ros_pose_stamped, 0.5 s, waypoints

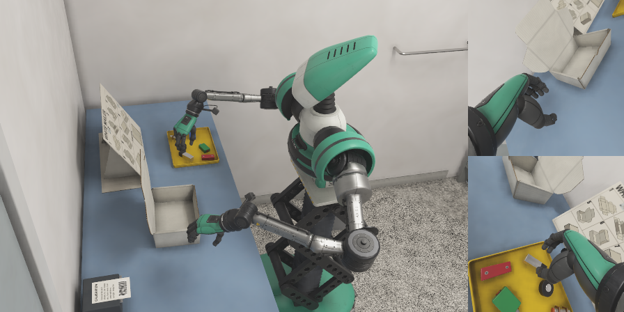R 452 -365 925, 1 0 -100, 74 67 1, 41, tips 15 19 124, 24 75 125, 6 75 125, -10 40 66, -21 39 59. L 480 235 1001, 14 -10 -99, -81 56 -17, 52, tips 15 -13 124, 21 -80 125, 4 -80 125, -13 -81 121, -28 -83 109. Base. Camera 659 1248 2150, -20 -76 -62, -97 23 3
right_pose: {position: {x: 0.4525, y: -0.3653, z: 0.9245}, orientation: {x: 0.407, y: 0.913, z: 0.001, w: 0.005}}
right_gripper: {position: 0.0412}
right_thumb: {thumb_x: 0.0152, thumb_y: 0.0189, thumb_z: 0.1240}
right_index: {index_x: 0.0239, index_y: 0.0752, index_z: 0.1253}
right_middle: {middle_x: 0.0061, middle_y: 0.0751, middle_z: 0.1254}
right_ring: {ring_x: -0.0100, ring_y: 0.0400, ring_z: 0.0658}
right_little: {little_x: -0.0210, little_y: 0.0389, little_z: 0.0592}
left_pose: {position: {x: 0.4797, y: 0.2350, z: 1.0012}, orientation: {x: -0.462, y: 0.883, z: -0.076, w: 0.038}}
left_gripper: {position: 0.0519}
left_thumb: {thumb_x: 0.0149, thumb_y: -0.0133, thumb_z: 0.1242}
left_index: {index_x: 0.0210, index_y: -0.0803, index_z: 0.1252}
left_middle: {middle_x: 0.0042, middle_y: -0.0802, middle_z: 0.1251}
left_ring: {ring_x: -0.0125, ring_y: -0.0807, ring_z: 0.1215}
left_little: {little_x: -0.0275, little_y: -0.0828, little_z: 0.1090}
base: {forward: 0.0000, left: 0.0000, turn_left: 0.000}

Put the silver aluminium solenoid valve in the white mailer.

right_pose: {position: {x: 0.4517, y: -0.3636, z: 0.8816}, orientation: {x: 0.409, y: 0.913, z: -0.001, w: 0.005}}
right_gripper: {position: 0.0423}
right_thumb: {thumb_x: 0.0153, thumb_y: 0.0182, thumb_z: 0.1240}
right_index: {index_x: 0.0239, index_y: 0.0758, index_z: 0.1254}
right_middle: {middle_x: 0.0060, middle_y: 0.0756, middle_z: 0.1254}
right_ring: {ring_x: -0.0101, ring_y: 0.0401, ring_z: 0.0653}
right_little: {little_x: -0.0210, little_y: 0.0390, little_z: 0.0589}
left_gripper: {position: 0.0515}
left_thumb: {thumb_x: 0.0150, thumb_y: -0.0131, thumb_z: 0.1242}
left_index: {index_x: 0.0210, index_y: -0.0798, index_z: 0.1252}
left_ring: {ring_x: -0.0125, ring_y: -0.0809, ring_z: 0.1215}
left_little: {little_x: -0.0276, little_y: -0.0829, little_z: 0.1090}
base: {forward: 0.0003, left: -0.0001, turn_left: 0.000}
